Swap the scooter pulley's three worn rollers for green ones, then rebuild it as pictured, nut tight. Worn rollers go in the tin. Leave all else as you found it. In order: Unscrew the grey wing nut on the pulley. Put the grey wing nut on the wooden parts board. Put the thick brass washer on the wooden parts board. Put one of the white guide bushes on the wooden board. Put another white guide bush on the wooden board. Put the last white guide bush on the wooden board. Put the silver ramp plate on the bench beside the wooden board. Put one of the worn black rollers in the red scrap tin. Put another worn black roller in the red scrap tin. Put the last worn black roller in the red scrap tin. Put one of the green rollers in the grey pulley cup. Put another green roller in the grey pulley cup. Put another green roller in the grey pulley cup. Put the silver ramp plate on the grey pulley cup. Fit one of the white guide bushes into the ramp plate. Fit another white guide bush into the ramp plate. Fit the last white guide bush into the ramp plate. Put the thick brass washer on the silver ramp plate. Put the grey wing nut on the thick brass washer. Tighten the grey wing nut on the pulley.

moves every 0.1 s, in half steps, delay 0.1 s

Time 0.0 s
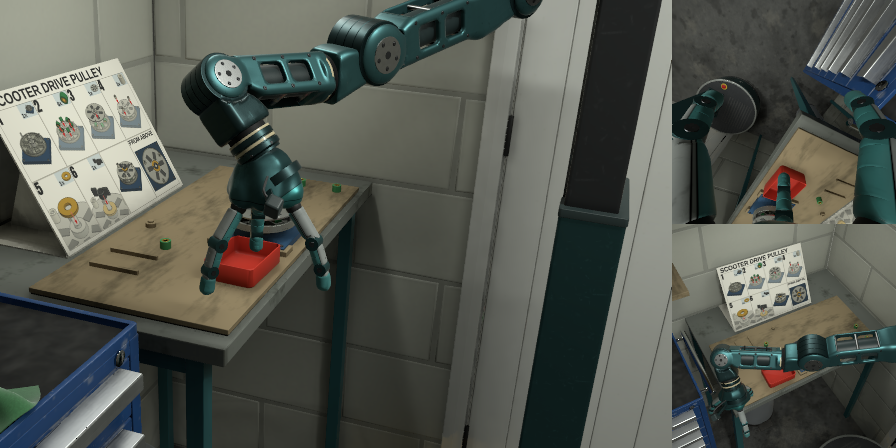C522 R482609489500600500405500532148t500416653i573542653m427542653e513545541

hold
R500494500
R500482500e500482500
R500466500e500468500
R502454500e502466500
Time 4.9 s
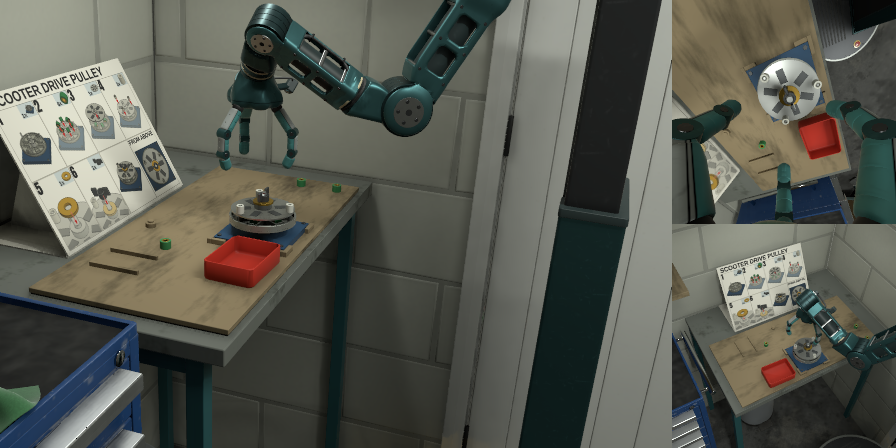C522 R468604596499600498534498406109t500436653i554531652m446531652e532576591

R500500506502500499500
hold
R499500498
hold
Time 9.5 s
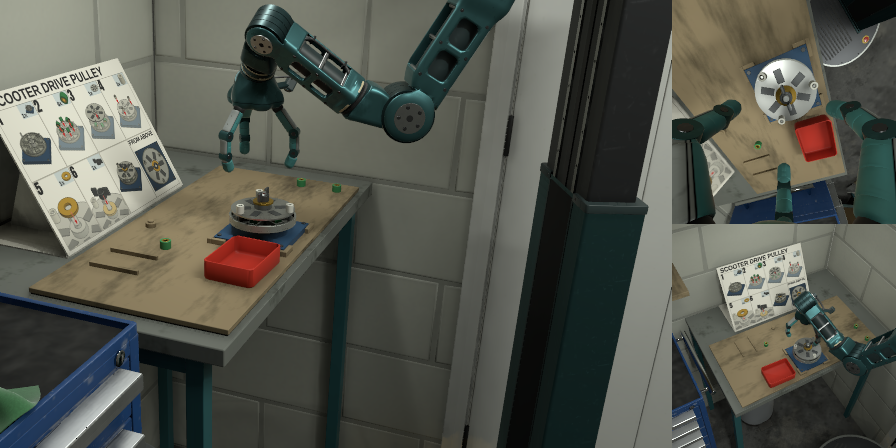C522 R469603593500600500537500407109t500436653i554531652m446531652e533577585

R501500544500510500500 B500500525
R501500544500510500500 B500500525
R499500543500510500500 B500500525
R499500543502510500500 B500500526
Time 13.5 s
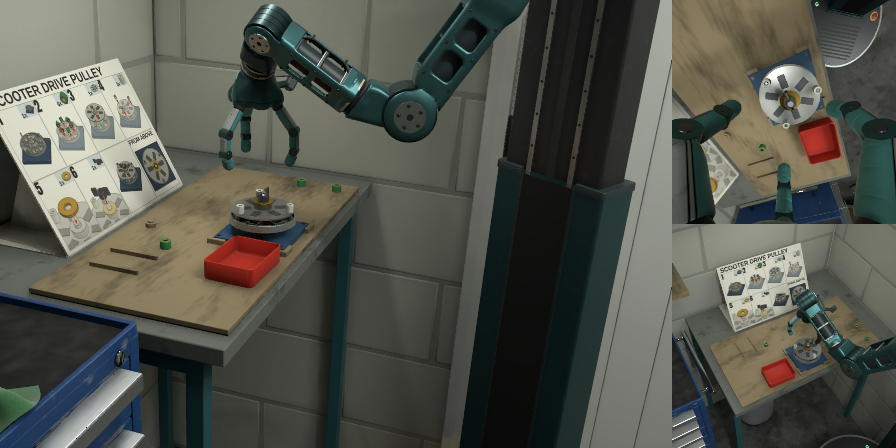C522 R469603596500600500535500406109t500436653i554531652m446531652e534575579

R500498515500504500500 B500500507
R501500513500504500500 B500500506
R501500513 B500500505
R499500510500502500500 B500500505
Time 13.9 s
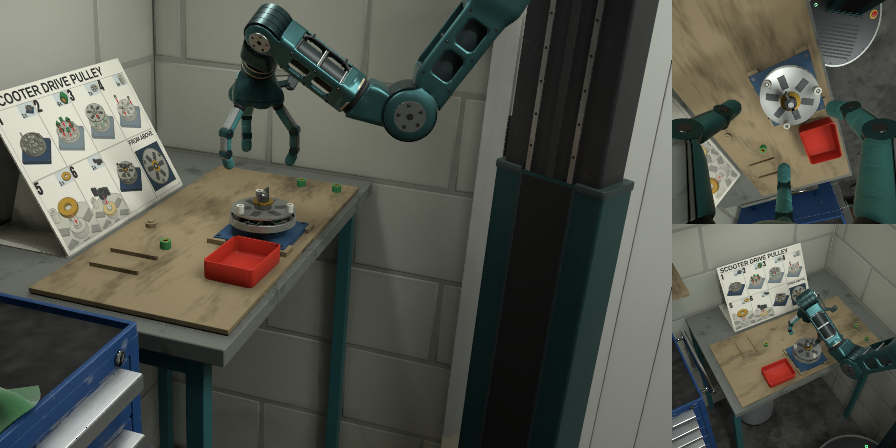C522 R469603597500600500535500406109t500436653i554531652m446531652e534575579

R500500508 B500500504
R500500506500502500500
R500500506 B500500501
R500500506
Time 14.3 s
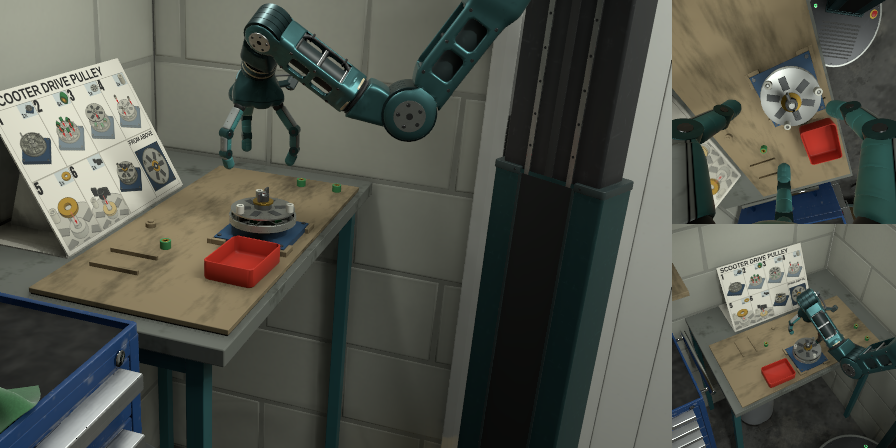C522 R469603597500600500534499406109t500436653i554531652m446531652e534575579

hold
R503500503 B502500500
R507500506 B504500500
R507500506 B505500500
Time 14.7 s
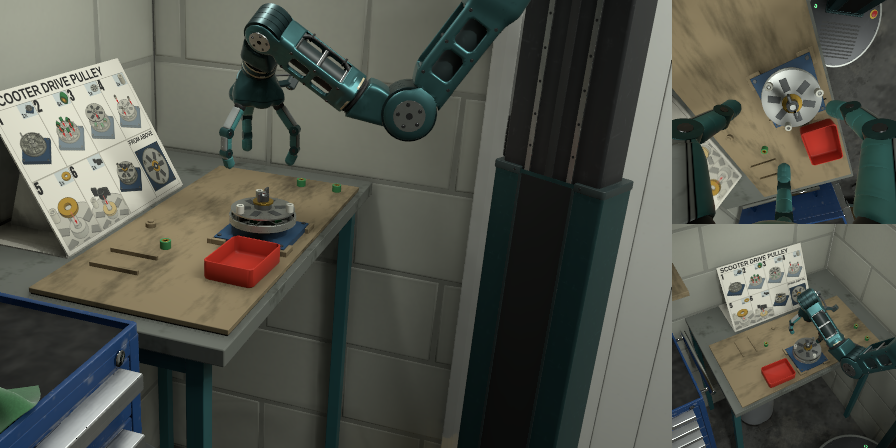C522 R469603598500600500534499406109t500436653i554531652m446531652e534575579

R508500508 B506500500
R512500511 B508500500
R514500512 B509500500
R515500514 B511500500
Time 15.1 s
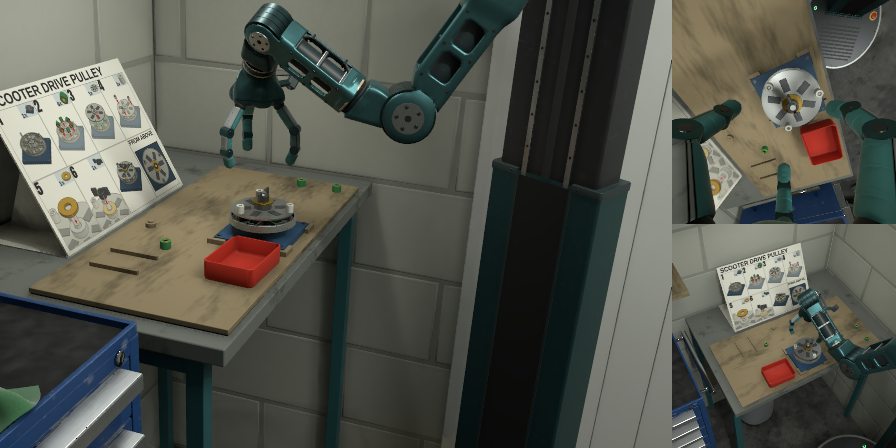C522 R469603598500600500534500406109t500436653i554531652m446531652e534576578

R516500517 B512500500
R518500517 B513500500
R520500518 B514500500
R522500520 B515500500
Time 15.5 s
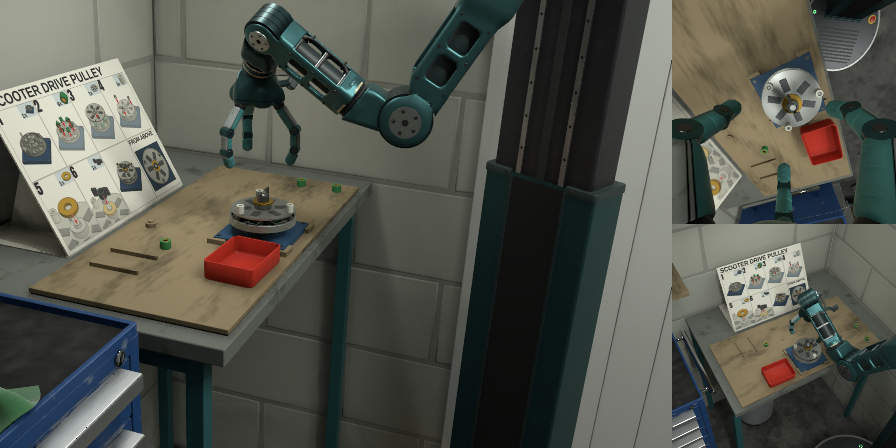C522 R469603598500600500534500406109t500436653i554531652m446531652e533577576

R521500522 B515500500
R521500522 B516500500
R523500522 B516500500
R524500520 B516500500
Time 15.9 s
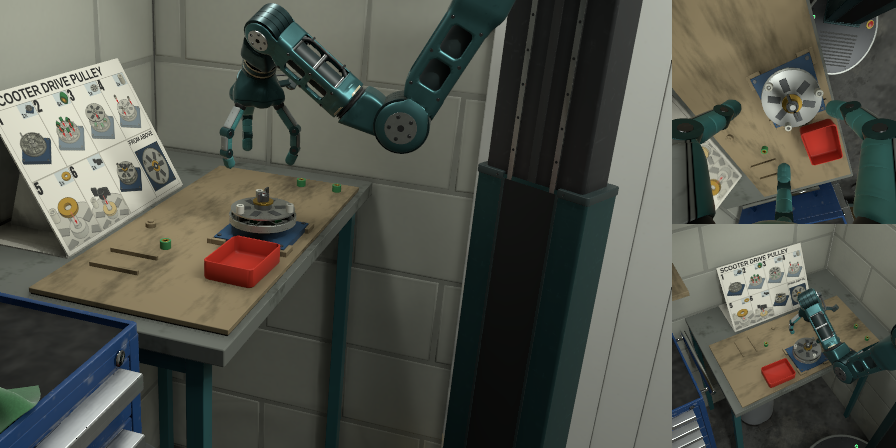C522 R469603598500600499534499406109t500436653i554531652m446531652e531579573

R523500522502502500500 B517500500
R523500522 B517500500
R523500522500500500500 B516500500
R523500522 B516500500
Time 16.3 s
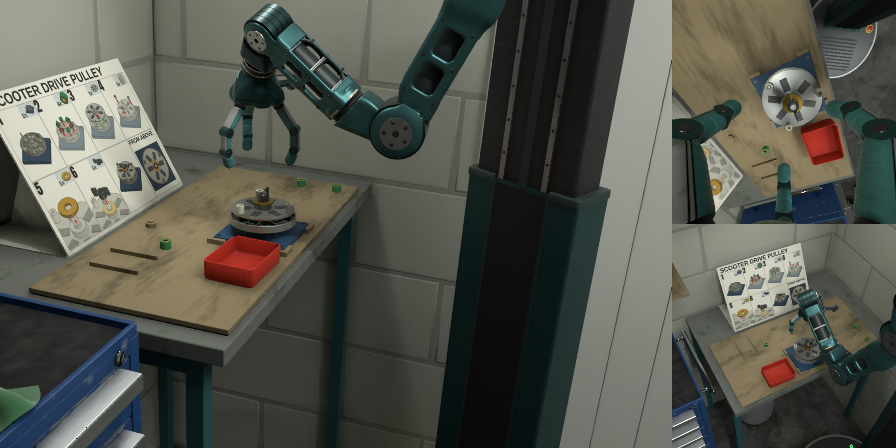C522 R469603598500600500534500406109t500436653i554531652m446531652e530580569

R523500522 B516500500
R522500520 B515500500
R520500518 B514500500
R518500517 B513500500
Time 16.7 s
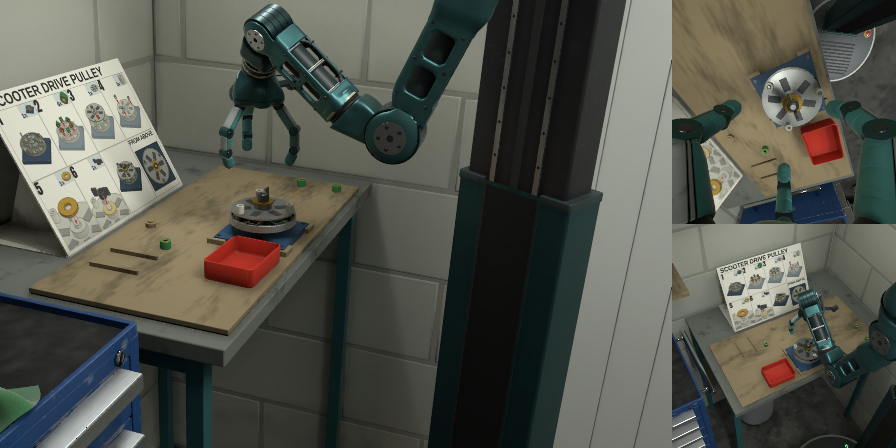C522 R469603598500600500534500406109t500436653i554531652m446531652e528581566

R516500517 B511500500
R517500515 B510500500
R515500514 B509500500
R512500511 B509500500
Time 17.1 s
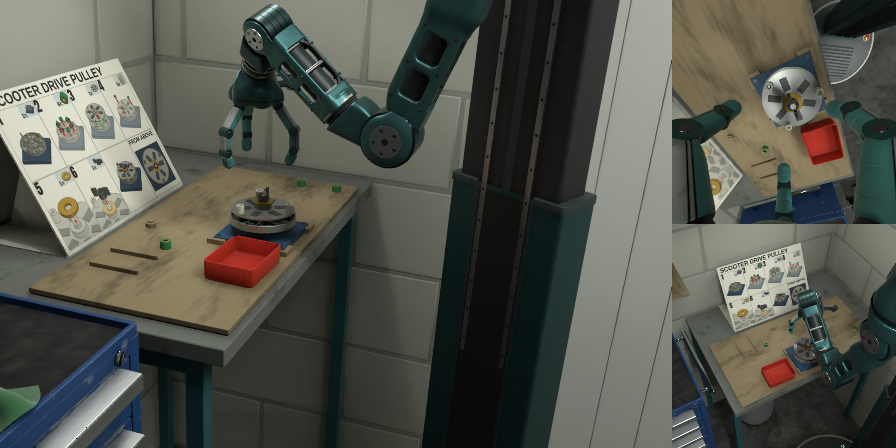C522 R469603598500600500534500406109t500436653i554531652m446531652e527582563

R508500508 B507500500
R507500506 B505500500
R505500505 B503500500
hold
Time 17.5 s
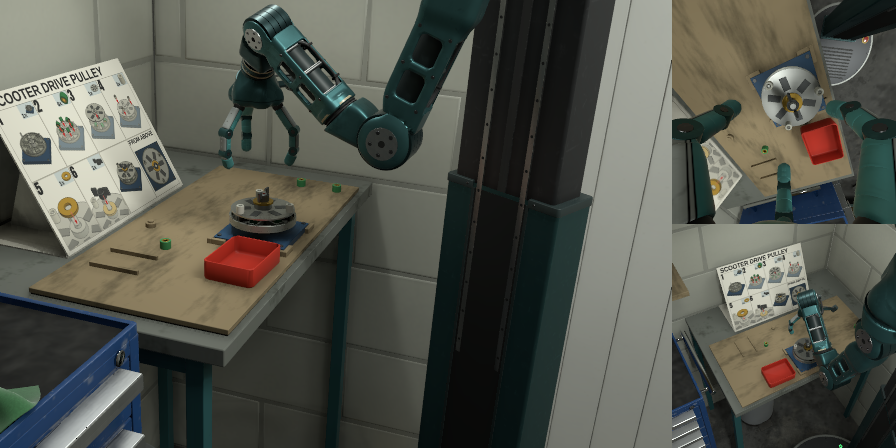C522 R469603597500600500534500406109t500436653i554531652m446531652e526582562

R503498503
hold
R500500500
hold
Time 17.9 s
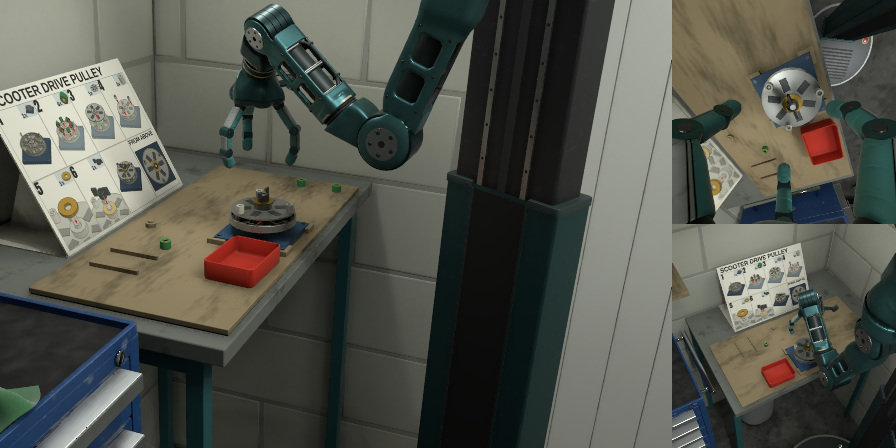C522 R469603598500600500534500406109t500436653i554531652m446531652e526582562

hold
hold
hold
R496514499
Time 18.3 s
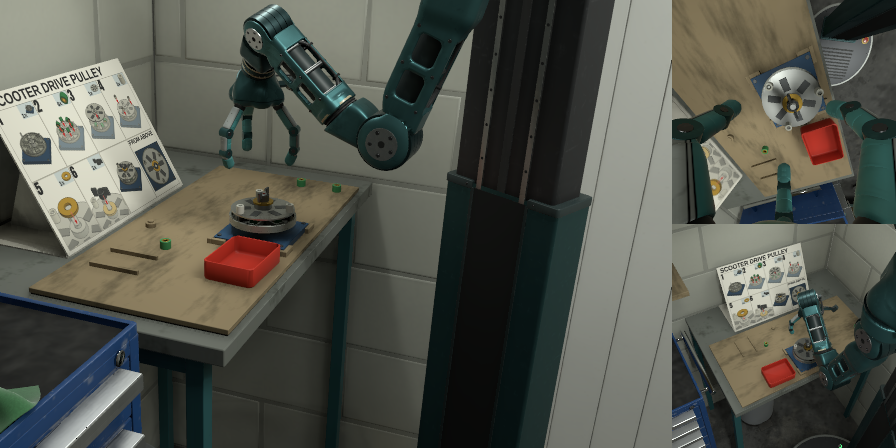C522 R469603598500600500534500406109t500436653i554531652m446531652e526582562

R490526498
R490530498500498500500
R492526498
R496516499
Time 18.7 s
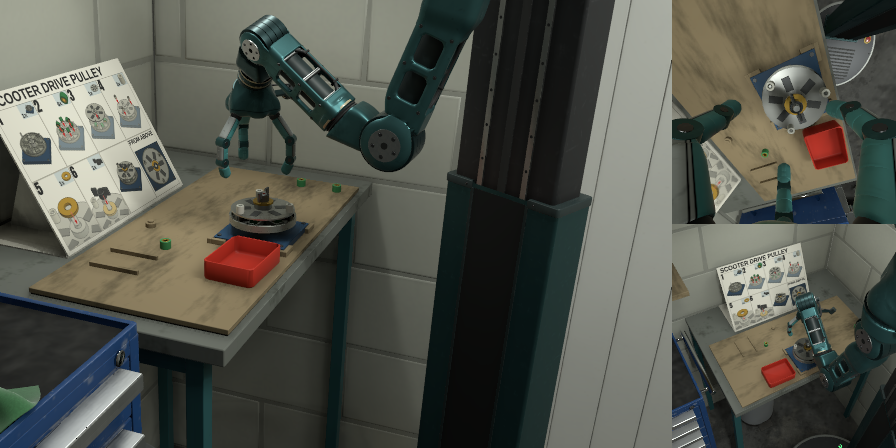C522 R467608598500600500535500406109t500436653i554531652m446531652e527583561

R498504500
hold
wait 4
R490504506500512500500
R476510513500526500500
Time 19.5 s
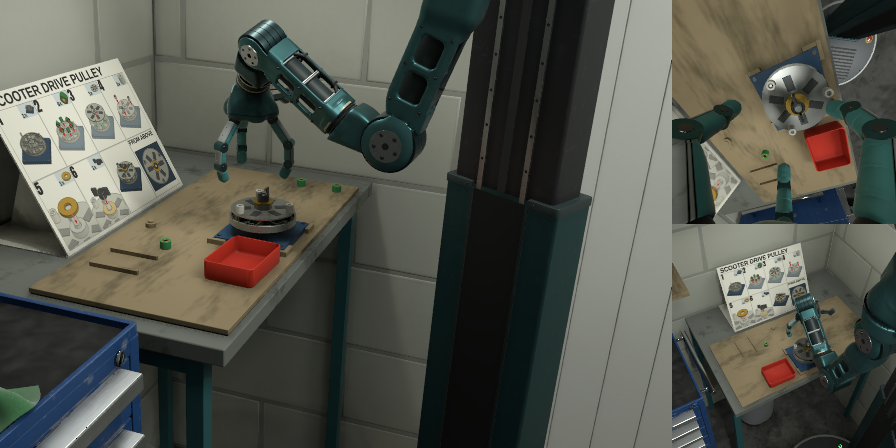C522 R467610597500600500535500406109t500436653i554531652m446531652e527583561

R465516518500540500500
R457520522502548500500
R460526521502544500500
R469530515500534500500
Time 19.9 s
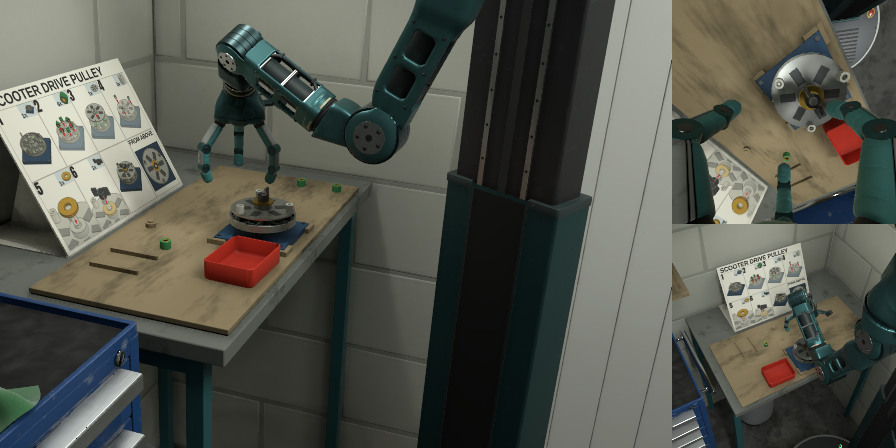C522 R460613601500600500508500400109t500436653i554531652m446531652e519580563

R483532508500518500500
R495530503
R500520498
hold
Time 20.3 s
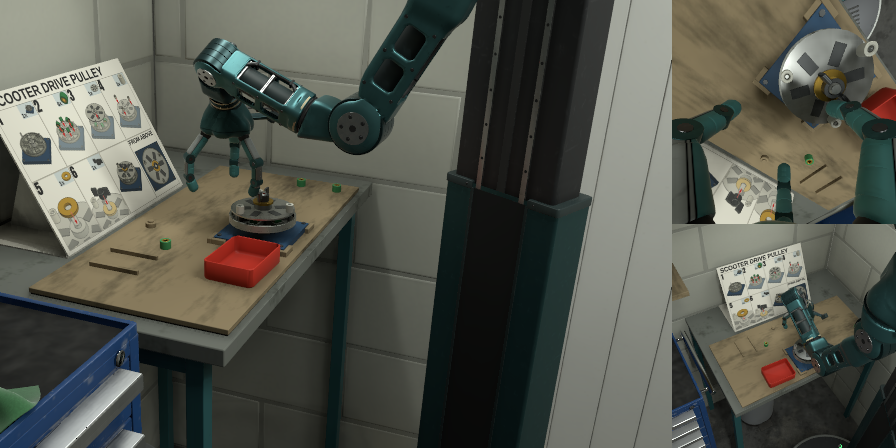C522 R455620603500600500492500400109t500436653i554531652m446531652e514577565

hold
hold
R506500493
R514500487
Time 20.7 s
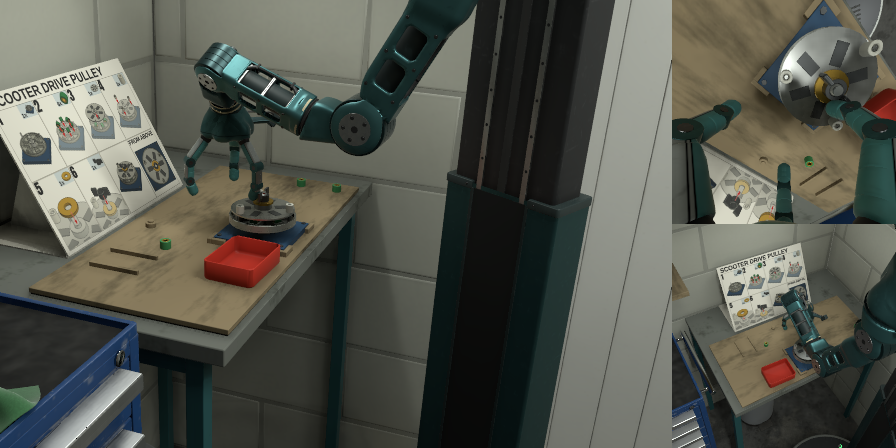C522 R455621603500600500492500400109t500436653i554531652m446531652e515578564

R520500485
R526502488i505503500
R532502496i510506500
R537504507i512507500
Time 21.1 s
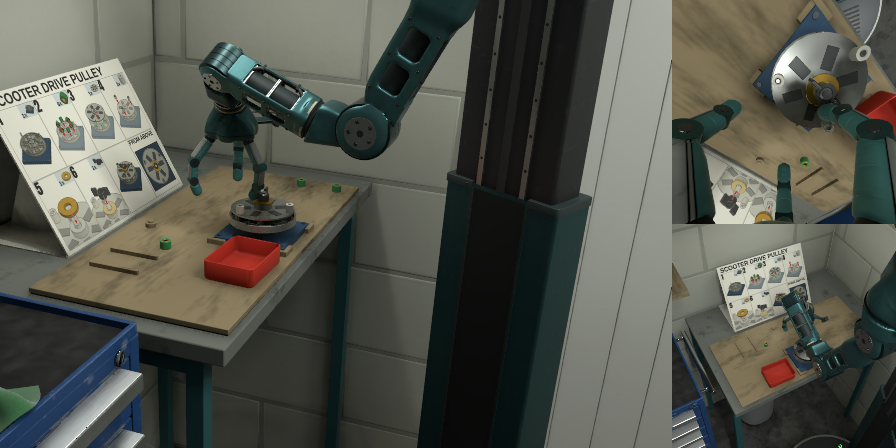C522 R458620601500600500492500400103t500436653i546527652m446531652e518579563

R533502523i514508500
R528502538i514508499
R509500546i507504499
R494500542
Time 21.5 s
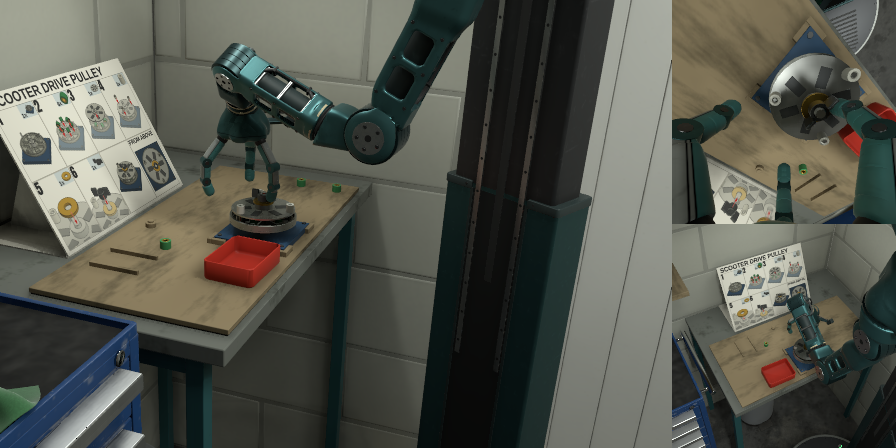C522 R463620604500600500491500400113t500436653i559534653m446531652e521580564

R478498530i499499500
R469498517i495497500
R468498502i492496501
R470498488i490494501
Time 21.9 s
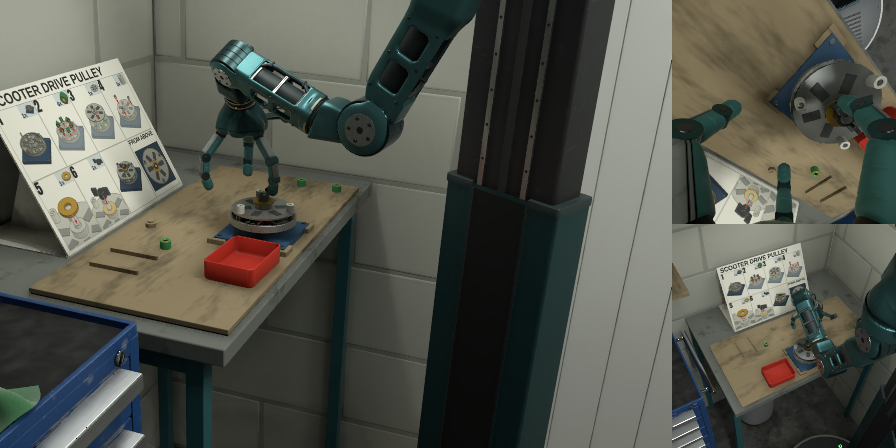C522 R460620611500600500492500400118t500436653i565538651m446531652e517578567

R474500473i490494501
R477500459i490494501
R488502451i493496501
R504502453i498499501
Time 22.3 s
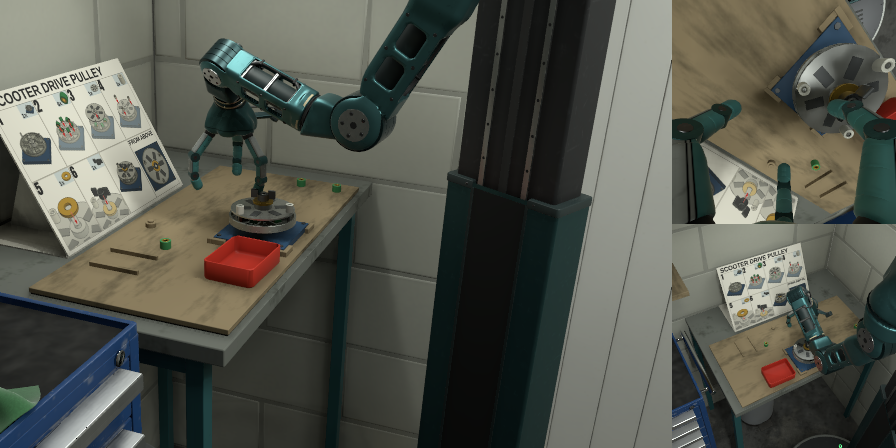C522 R456620608500600500494500400109t500436653i554531652m446531652e514577566

R519502466
R532502479i504503500
R536500497i506503500
R533500508i507504500
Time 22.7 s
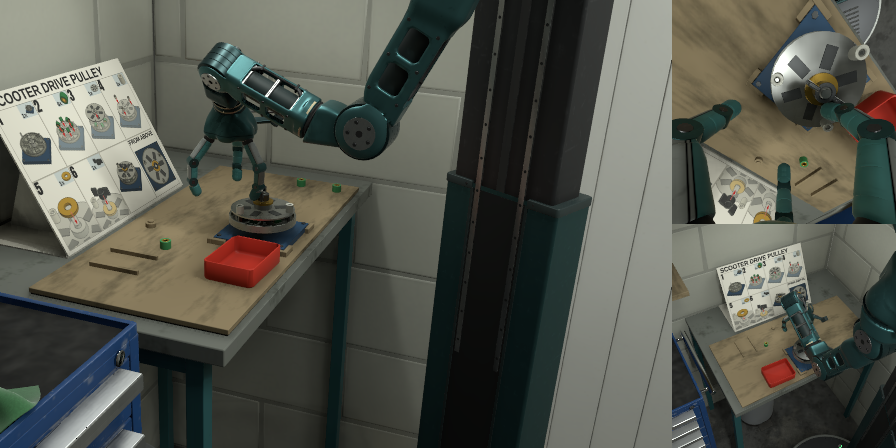C522 R458620601500600501493501400105t500436653i549528653m446531652e518579563

R527500523i508505500
R518500535
R506500543i504502499
R494498542
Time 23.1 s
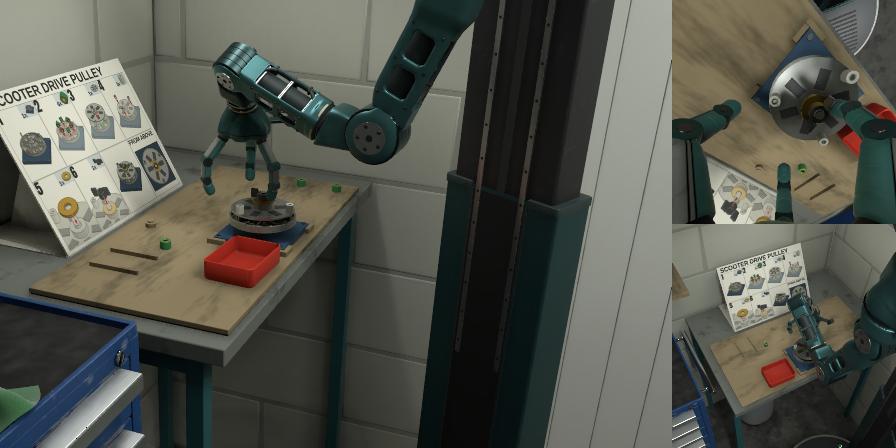C522 R464620604500600500492500400111t500436652i557533653m446531652e521580564

R481498534i499499499
R474498522i496497500
R467498506i493496501
R467498492i491495501
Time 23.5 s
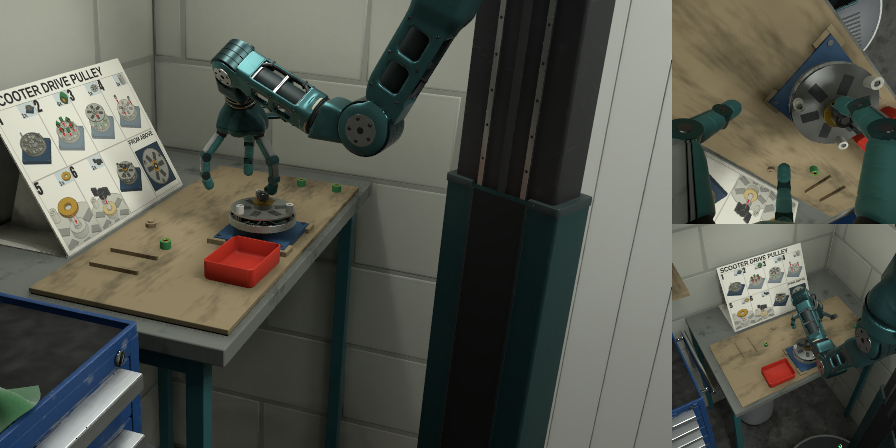C522 R461620611500600500492500400115t500436653i562536651m446531652e517578567

R473500477i490494501
R478500464i491495501
R492500457i496498501
R505500458
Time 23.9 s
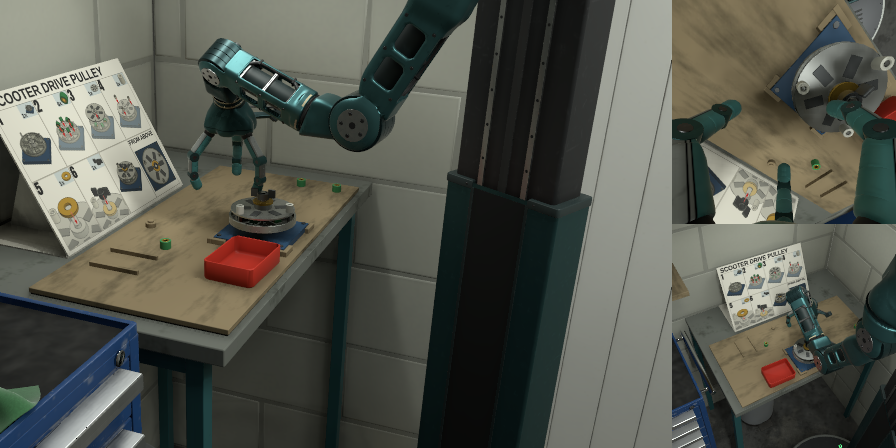C522 R456620608500600500493500400109t500436653i553531652m446531652e514577566

R517502465i502501501
R529502476i504503500
R534502494i506504500
R533502506i507504500
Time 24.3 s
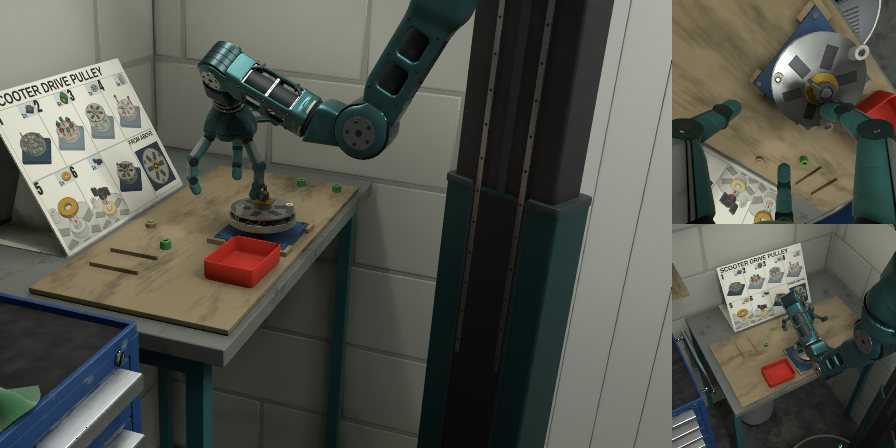C522 R458619601500600500493500400105t500436653i549528653m446531652e517579563

R528500521i508505499
R520498534i506504499
R508498541
R495498542
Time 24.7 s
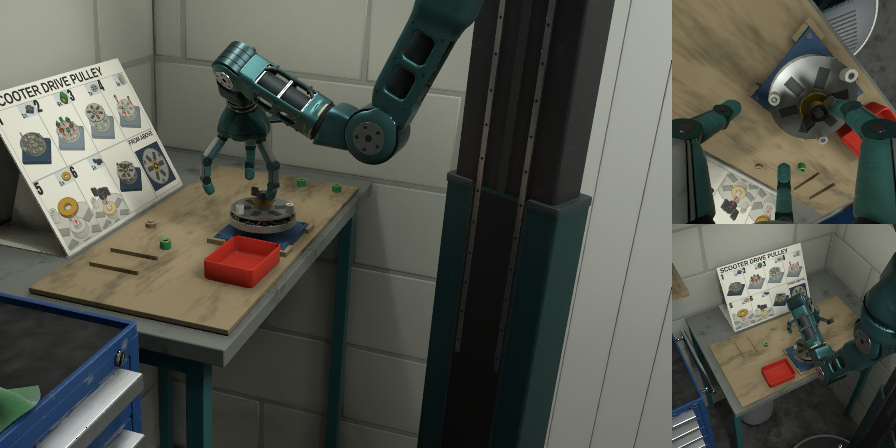C522 R463620604500600500492500400111t500436652i557533652m446531652e521580563

R483498535
R473500524i496498500
R468498511i494497501
R468498496i492495501
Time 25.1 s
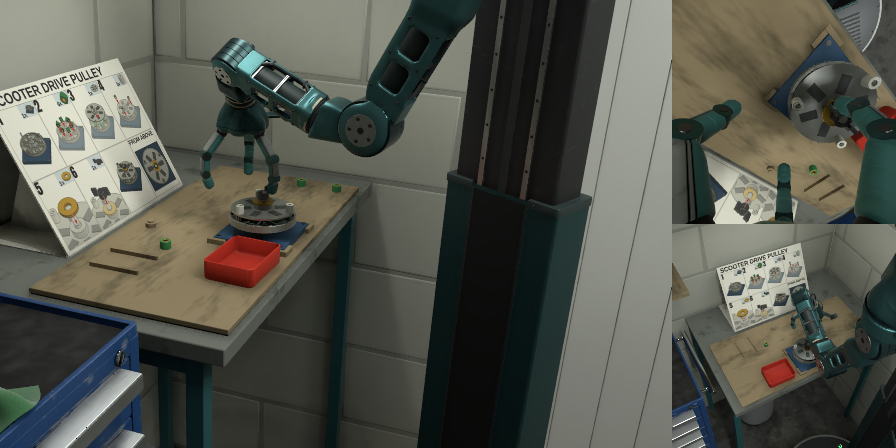C522 R461620610500600500492500400116t500436652i562536651m446531652e517578567

R472498481i490494501
R478500465i490494501
R489502454i493496501
R501502455i498499501
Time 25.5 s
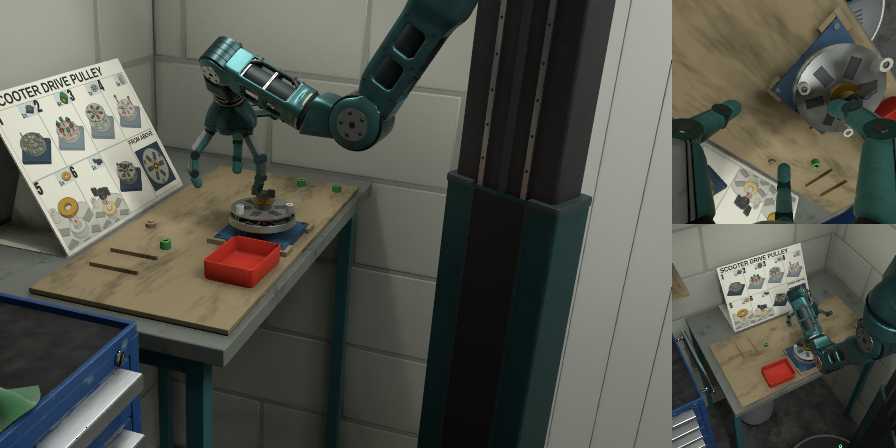C522 R456619608500600500493500400109t500436653i554531652m446531652e514577566

R515502465
R527500476i505503500
R534500490i506503500
R534500504i507504500
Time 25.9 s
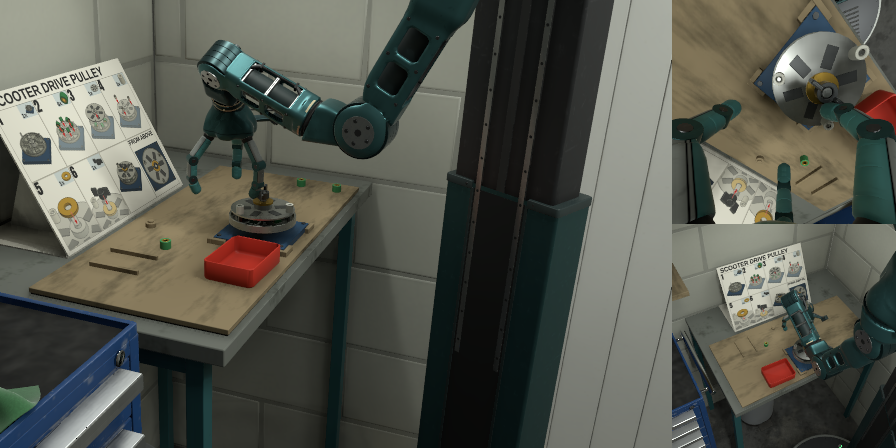C522 R458619601500600500493500400105t500436653i549528653m446531652e517579563

R530502520i508505499
R522500535i507504499
R508500541
R497498543
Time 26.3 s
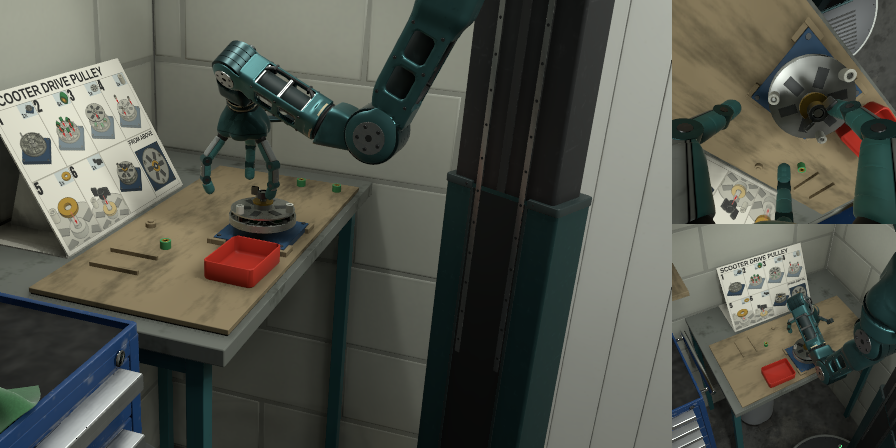C522 R463619603500600500492500400111t500436652i556532653m446531652e521580563

R485498535
R475498525i496498500
R468498511i494497501
R468498498i492495501
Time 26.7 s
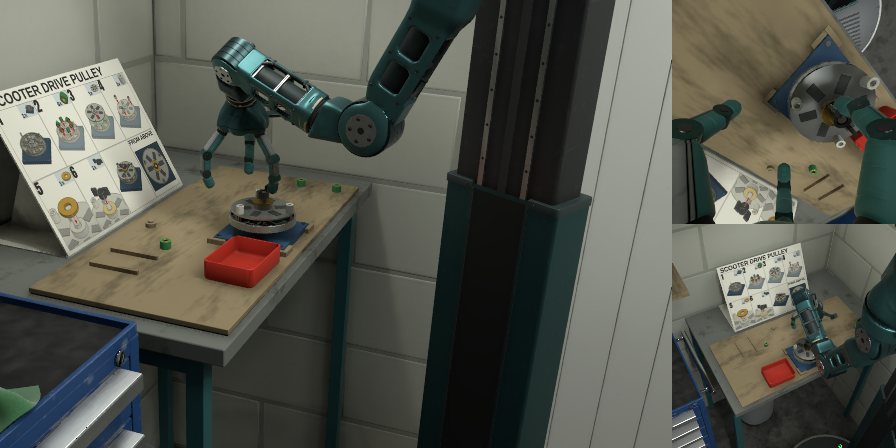C522 R461619610500600500492500400116t500436652i562536651m446531652e518578567

R471498482i491495501
R475500467i491495501
R487502455i493496501
R499500456i497498501
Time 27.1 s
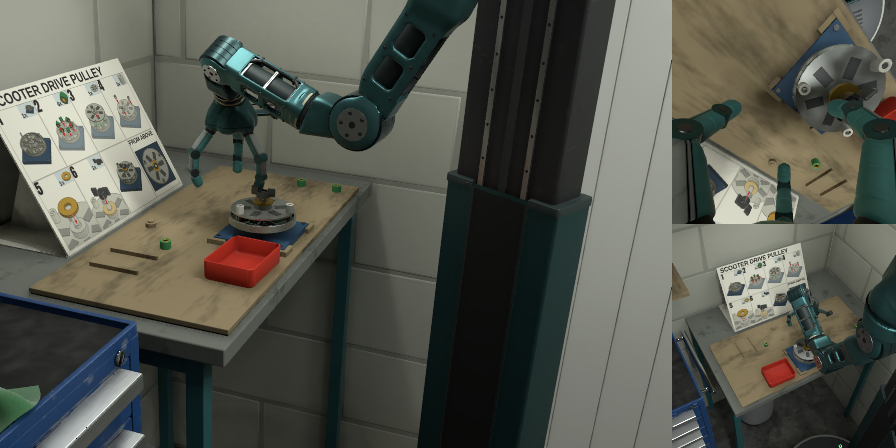C522 R456619608500600500493500400110t500436653i555532652m446531652e514577567

R514502462i501500500
R525502473i504502500
R534502488i506503500
R534500503i505503500
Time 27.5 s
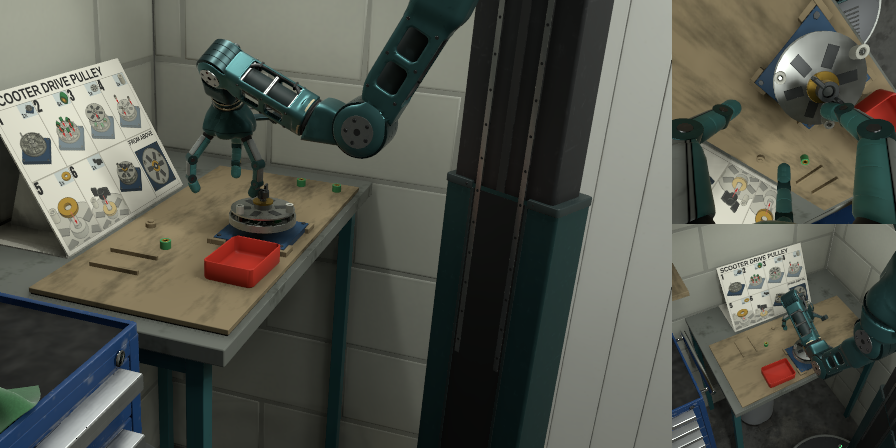C522 R458619601500600500493500400106t500436653i550529653m446531652e517579563

R526500513
R517500515
hold
R501500502
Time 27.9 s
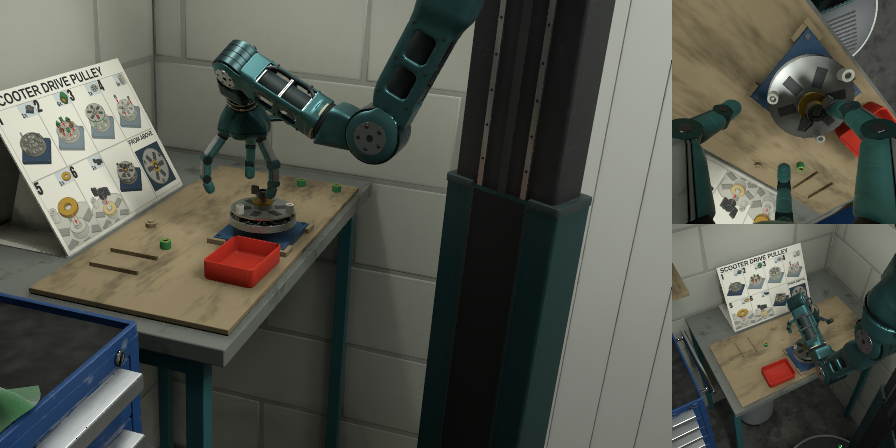C522 R463619602500600500492500400110t500436652i555532653m446531652e521581563

hold
hold
R510500494t500508500i496498500m506497501
R520500486t500513500i491495500m511494501
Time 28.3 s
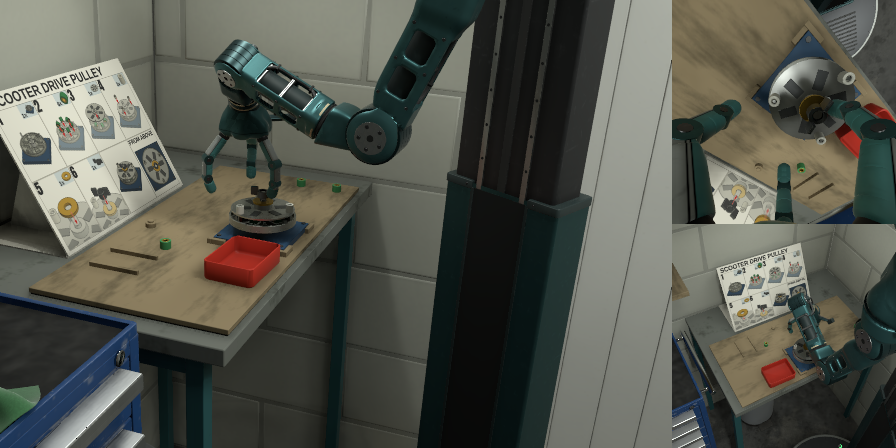C522 R464619603500600500492500400110t500436652i555532653m446531652e521581563

R525502484t500512500i490494500m511494500
R523502483t500507500i490494500m510494500
R522502485t500503500i490494500m510494500
R520504485t500503500i490494500m510494500
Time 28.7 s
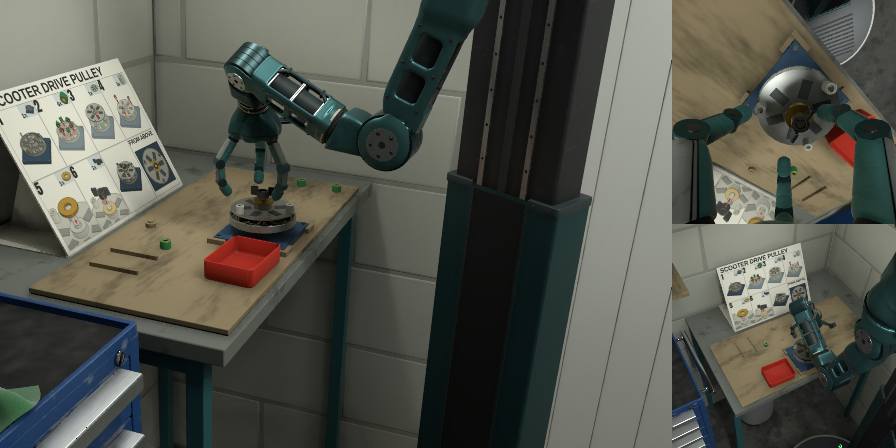C522 R469619599500600500492500400083t500449653i544525653m458524653e526582561

R518504486t500507500i490494500m511494500
R518504488t500512500i489494500m511494500
R510502492t500512500i489494500m510494500
Rt500512500i495497500m505497500
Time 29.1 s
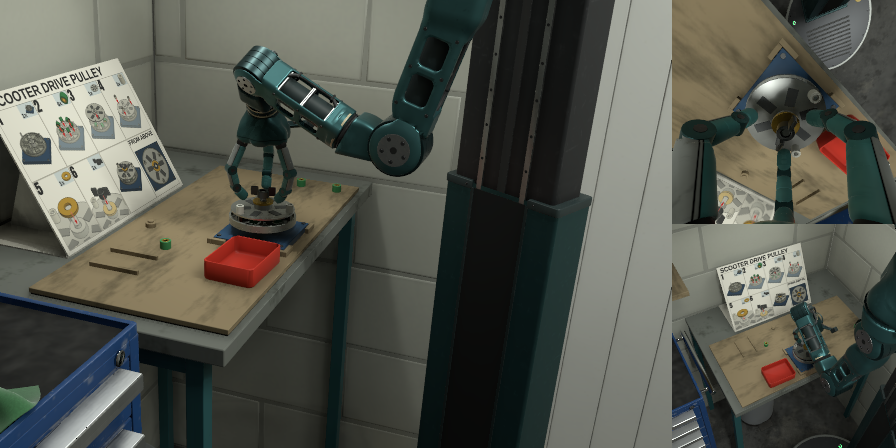C522 R473620597500600500492500400058t500459653i532518653m471517653e530584559

Rt500511500i495497500m503498500
Rt500506498i491495497m509495497
Rt500502500i497498500m501499500
Rt500504499i495497498m504497498
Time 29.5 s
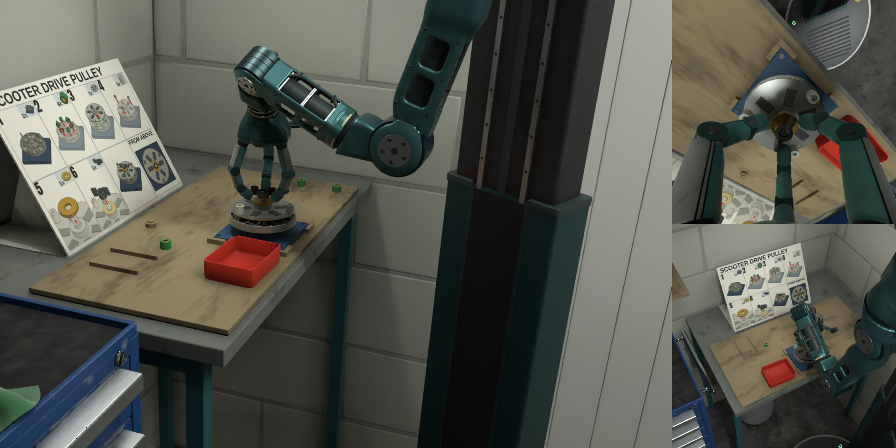C522 R473620597500600500492500400038t500470652i523513652m478513652e531584559

Rt500511498i490494496m510494496
Rt500500501i501500500m499501500
Rt500497501i505503502m495503502
Rm492505503
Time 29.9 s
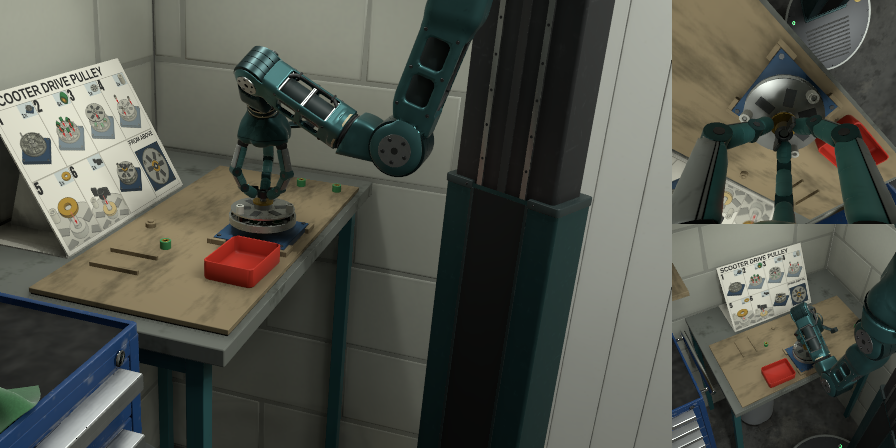C522 R473620596500600500492500400029t500475652i519511650m482511650e530584559

hold
hold
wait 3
R500500500500502500500t500505500i496497500m504497500
R500500498t500507500i493496500m507496500
